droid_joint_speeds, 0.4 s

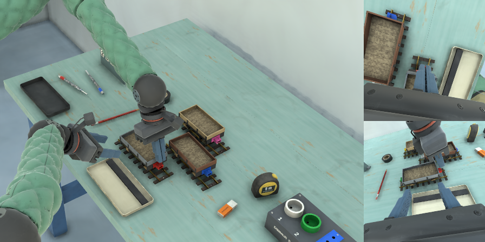R joints 113 12 -110 124 -141 54 97, 622 247 130, 60 55 -58, 67 -74 0, 60. L joints 119 55 -124 112 100 -61 5, 758 281 75, 18 -19 -97, -72 -69 0, 1. Torso joints 523. Camera 864 -788 1144, -4 75 -66, 99 9 5

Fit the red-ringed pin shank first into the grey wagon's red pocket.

[0.00, 0.00, 0.00, 0.00, 0.00, 0.00, 0.00, 0.46, -0.03, 0.00, 0.00, 0.00, -0.03, 0.02, 0.00, 1.00, 0.000]
